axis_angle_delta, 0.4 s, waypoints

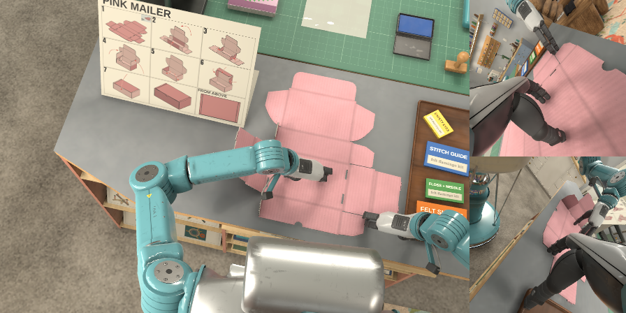R 376 -229 22, 18 -17 -97, 17 98 -14, 96, tips 16 -12 123, 20 102 125, 4 106 125. L 471 4 18, 22 1 -98, -18 98 -3, 71, tips 14 -2 124, 21 -89 126, 4 -89 125. Base. Camera -19 97 1283, 37 8 -93, 22 -97 1

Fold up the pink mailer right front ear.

right position: 0.0 0.1 0.6; rotation: 0.99 -0.13 -0.04 6.6; thumb: 0.0 0.0 0.0; index: 0.3 1.0 -0.4; middle: 0.0 0.0 -0.1
left position: 0.1 0.3 -1.6; rotation: -0.30 0.95 0.00 0.6; gripper: 5.6; thumb: 0.5 -0.6 0.1; index: 0.0 0.0 -0.1; middle: 0.0 0.0 0.0
base: 0.0 0.0 0.0
